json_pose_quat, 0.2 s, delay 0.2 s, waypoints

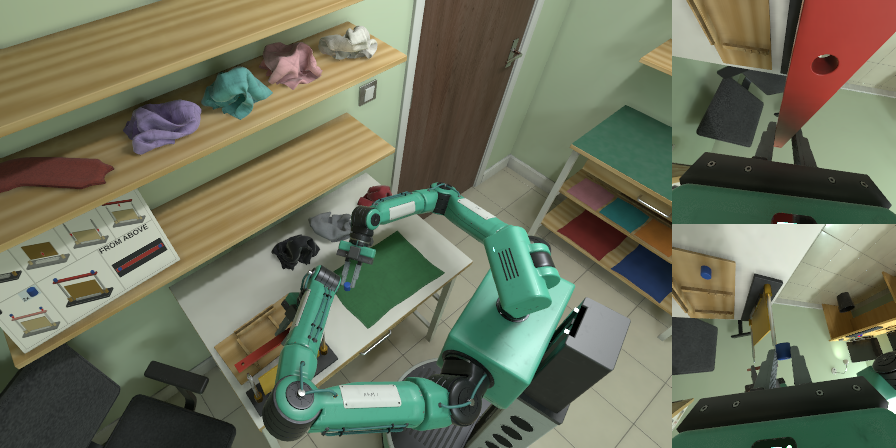R 490 91 251, -25 78 -57, -95 -30 0, 20. L 530 348 260, 19 69 -70, -96 27 0, 23. Base. Camera 84 673 1405, 39 -50 -77, -80 -60 -1
{"right": {"position": [0.490, 0.091, 0.251], "rotation": [0.273, -0.715, 0.525, 0.373], "gripper": 0.020}, "left": {"position": [0.530, 0.348, 0.260], "rotation": [0.308, -0.557, 0.735, 0.233], "gripper": 0.023}, "base": [0.000, 0.000, 0.000]}

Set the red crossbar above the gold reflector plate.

{"right": {"position": [0.489, 0.091, 0.251], "gripper": 0.000}, "left": {"position": [0.512, 0.354, 0.247], "gripper": 0.000}}
